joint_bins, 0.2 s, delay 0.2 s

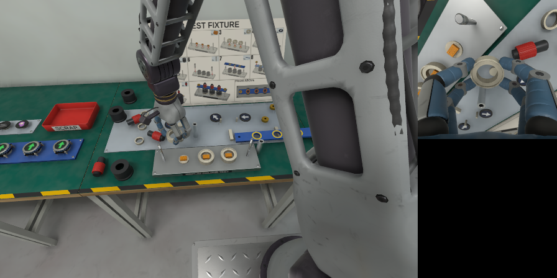R joints -33 30 114 0 35 -12, 712 273 73, 1 0 -100, 71 71 1, 35, tips 19 -26 146, 18 26 146, -18 25 146, -18 -26 146. Torso joints 384. Base. Head -4 51. Camera 297 185 546, 63 -4 -78, -7 -100 0

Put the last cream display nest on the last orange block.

126 124 142 128 116 145 42 128 128 128 128 128 128 128 128 128 128 128 128 128 128 128 128 128 128
